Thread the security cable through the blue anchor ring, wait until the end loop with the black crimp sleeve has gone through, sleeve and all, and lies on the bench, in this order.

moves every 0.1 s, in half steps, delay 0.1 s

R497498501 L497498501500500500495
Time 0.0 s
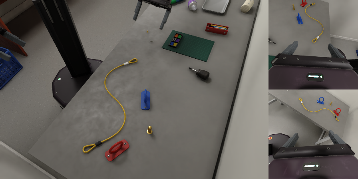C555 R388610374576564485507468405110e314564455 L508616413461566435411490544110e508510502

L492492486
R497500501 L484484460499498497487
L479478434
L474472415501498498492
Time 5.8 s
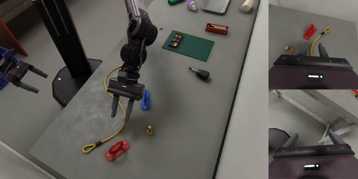C555 R387661374576564485507469405110e314615456 L481639316475570433406500535038e490583438

R499502502
hold
hold
L494514490498508499497
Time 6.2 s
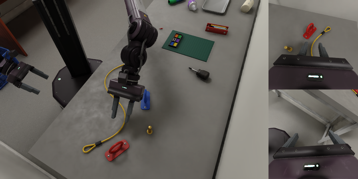C555 R387662374576564485507468405110e314617456 L481640316475570433406500535038e490585438

L491530481498514499500
L489538480500514500500
L490538485500510500500
L494534494
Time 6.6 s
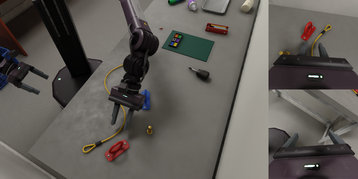C555 R387663373576564485507469405110e314617456 L479647312469569435410500543038e485583430

L497530501
L498516503
hold
hold
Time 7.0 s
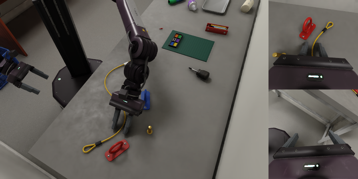C555 R387663374576564485507468405110e314617456 L479652311468569435410500544035e481582426

L498502503501502498500
L498502503501502498465
hold
hold
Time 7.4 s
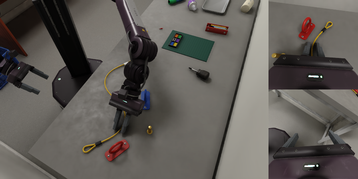C555 R387663374576564485507468405110e314617456 L478652311467569436411500545014e481581425

hold
hold
hold
L500474504497496501500
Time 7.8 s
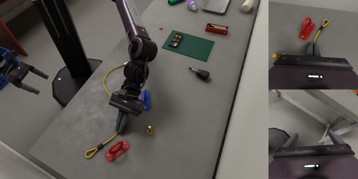C555 R387663374576564485507468405110e314617455 L479652311468569436411500545003e481581425

L500444507494494503500
L498418511491492504500
L494406515491490504500
L491410520491484504500
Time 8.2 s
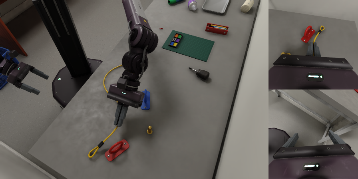C555 R388663373576564485507469405110e314617456 L479641312470566432409501541003e487584433

L490424524491476504500e519524555
L492450530492470502500
L492474533495468501500
L492486533495466501500
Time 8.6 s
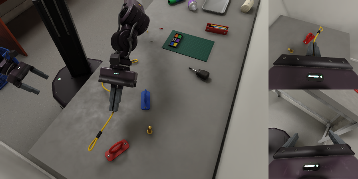C555 R387663374576564485507468405110e314616456 L477625317481561423403501525003e493589446

L492490533496464500500
L491492534496464500500
L491492534496466500500
L493492535497466498500
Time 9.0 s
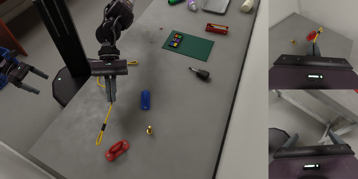C555 R387663374576564485507468405110e314616455 L476623326505558419400501495003e493593456

L493490535498466499500
L493492535497464501500
L492494537497464501500
L492498537498466499500
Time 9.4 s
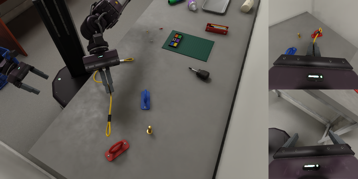C555 R387663373576564485507468405110e314616455 L474621333526557422405500468003e492596460

L492498537498466499500
L494500538498464499500
L494500538500464500500
L492502537500464500500
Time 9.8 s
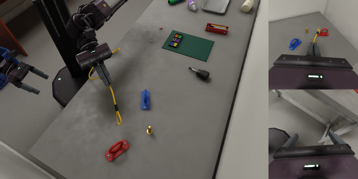C555 R387663373576564485507468405110e314616455 L473621341546556431417500444003e495592457

L491502539500464500500
L493502540500466500500
L493502540501466498500
L493506540501464498500
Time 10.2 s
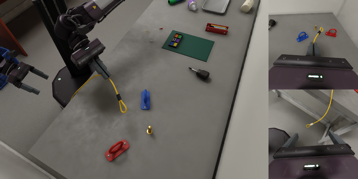C555 R387663373576564485507468405110e314616455 L471623350562556446434500425003e497584447

L490514541500464500500
L488526544500466500500e477496461
L487534546500468500500e475502467
L489532538500474500500e477510480
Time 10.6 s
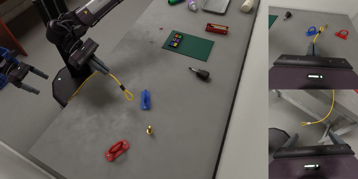C555 R387663373576564485507468405110e314617455 L469627359575556464456500410003e494581438

L493526528500482500500e483512490
L495514516500490500500e489510496
hold
hold
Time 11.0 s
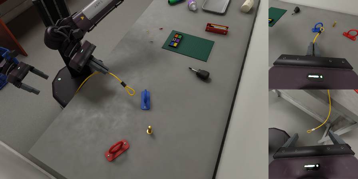C555 R387663373576564485507468405110e314617455 L467632364578556473467500405003e490582435

hold
hold
hold
L502498501
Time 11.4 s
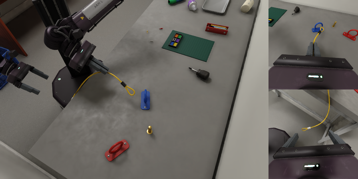C555 R387663373576564485507469405110e314617455 L467632364578556473467500406003e490582435

hold
hold
hold
hold
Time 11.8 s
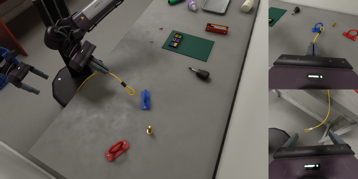C555 R387663373576564485507468405110e314617455 L468632364578556473467500406003e490582435

hold
hold
hold
hold
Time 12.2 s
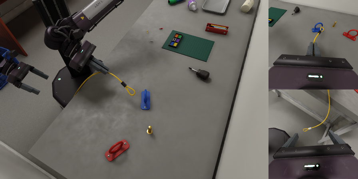C555 R387663373576564485507468405110e314617455 L468632364578556473467500406003e490582435

hold
hold
hold
hold
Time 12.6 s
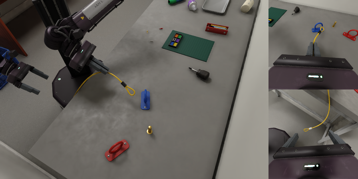C555 R387663373576564485507468405110e314617455 L468632364578556473467500406003e490582435

hold
hold
hold
hold
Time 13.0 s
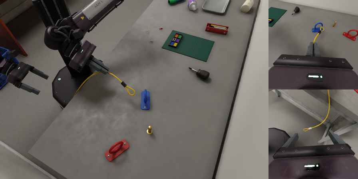C555 R387663373576564485507468405110e314617455 L468632364578556473467500406003e490582435

hold
hold
hold
hold
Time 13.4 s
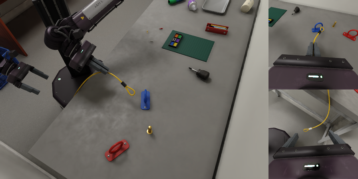C555 R387663373576564485507468405110e314617455 L468632364578556473467500406003e490582435

hold
hold
hold
hold
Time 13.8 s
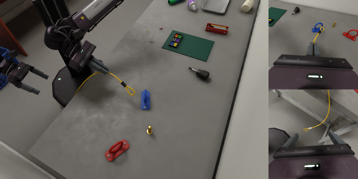C555 R387663373576564485507468405110e314617455 L468632364578556473467500406003e490582435

hold
hold
hold
hold
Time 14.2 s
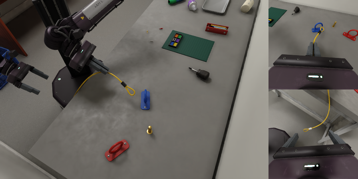C555 R387663373576564485507468405110e314617455 L468632364578556473467500406003e490582435

hold
hold
hold
hold
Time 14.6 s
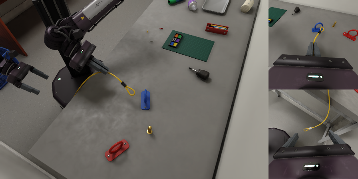C555 R387663373576564485507468405110e314617455 L468632364578556473467500406003e490582435

L505510503500490500500
L510520506498482499500
L510522506498482499500
L507520504500484500500
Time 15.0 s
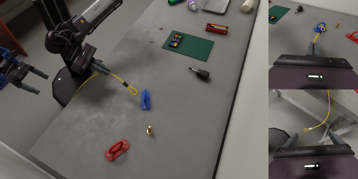C555 R387663373576564485507469405110e314617455 L469635364580556479475500403003e488584435

L503510502500490500500
hold
hold
hold
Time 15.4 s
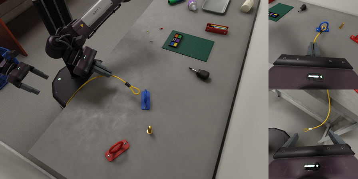C555 R387663373576564485507468405110e314617455 L470637364582556484481500402003e486586434

hold
hold
hold
hold
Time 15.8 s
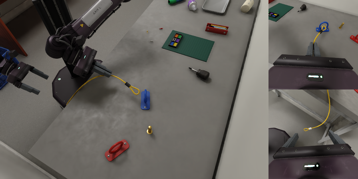C555 R387663373576564485507469405110e314617455 L470637364582556484481500402003e486586434

hold
hold
hold
hold
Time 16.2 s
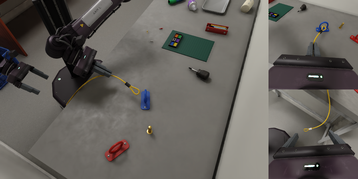C555 R387663373576564485507468405110e314617455 L470637364582556484481500402003e486586434

hold
hold
hold
hold
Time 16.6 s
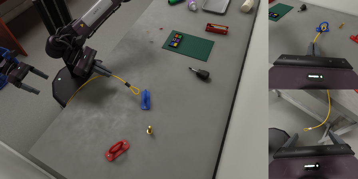C555 R387663373576564485507468405110e314617455 L470637364582556484481500402003e486586434

hold
hold
hold
hold
L503502499500492504500
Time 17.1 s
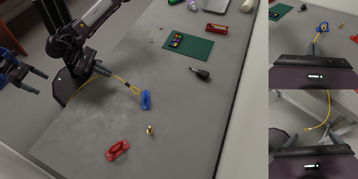C555 R387663373576564485507468405110e314617455 L470637364582556484481500402003e486586434

L503502495502486508500e484522504
L503502495502486508500
L504502498500488507500e486522508
hold
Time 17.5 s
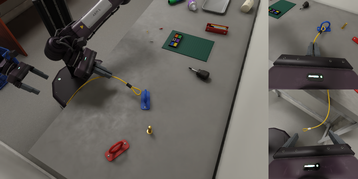C555 R387663373576564485507469405110e314617455 L470637364580559490488500401003e484589434

hold
hold
L500498500
hold
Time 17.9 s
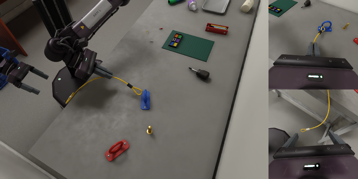C555 R387663373576564485507468405110e314617455 L471638363579561493491500400003e483591435

hold
hold
hold
hold
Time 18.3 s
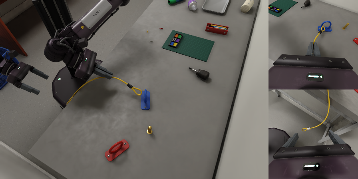C555 R387663373576564485507469405110e314617455 L471638363579561493491500400003e483591435

hold
hold
hold
hold
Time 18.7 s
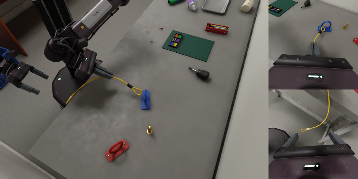C555 R387663373576564485507468405110e314617455 L471638363579561493491500400003e483590435

hold
hold
hold
hold
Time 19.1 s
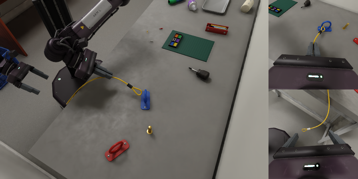C555 R387663373576564485507468405110e314617455 L471638363579561493491500400003e483590435

hold
hold
hold
hold
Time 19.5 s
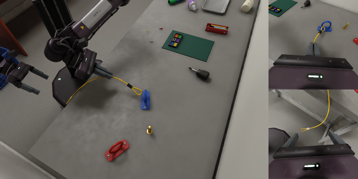C555 R387663373576564485507468405110e314617455 L471638363579561493491500400003e483590435

hold
hold
hold
hold
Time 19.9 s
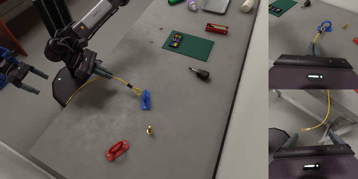C555 R387663373576564485507468405110e314617455 L471638363579561493491500400003e483590435

hold
hold
hold
hold
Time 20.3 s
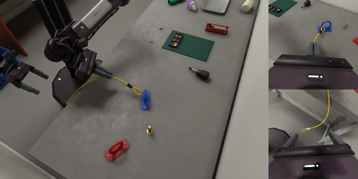C555 R387663373576564485507468405110e314617455 L471638363579561493491500400003e483590435

hold
hold
hold
hold
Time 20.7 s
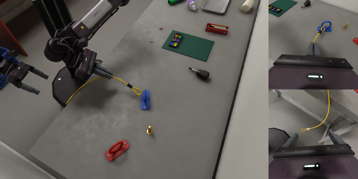C555 R387663373576564485507468405110e314617455 L471638363579561493491500400003e483590435

hold
hold
hold
L510496494
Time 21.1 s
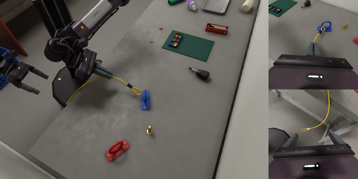C555 R387663373576564485507468405110e314617455 L471638363579561493491500400003e483590435

L518492485
L524494484
L523498485
L523504485
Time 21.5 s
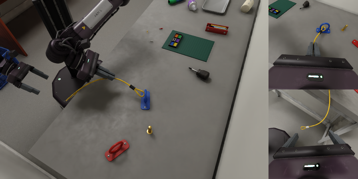C555 R387663373576564485507469405110e314617455 L474637360579561493491500400003e483590435

L524510486
L527512486
L532512484499502502500
L533514483499506502500
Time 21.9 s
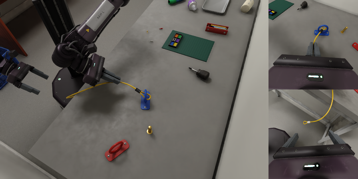C555 R387663373576564485507468405110e314617455 L480639357579561493492500400003e482591435

L537514480499506502500
L541516478501506503500
L540516475501508503500
L541516473500510504500
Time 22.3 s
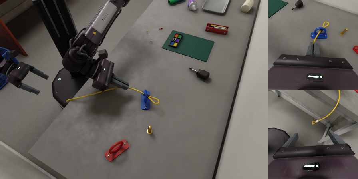C555 R387663373576564485507468405110e314617456 L488643352577563491488500401003e482593437

L541516473500512504500
L538514476500510504500
L531512479499508502500
L518506490499506502500
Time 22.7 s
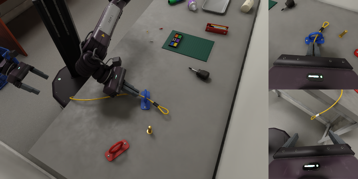C555 R387663373576564485507468405110e314617456 L497646346574565485480500402003e481595439

hold
L499496502500500500500
L499498502
hold
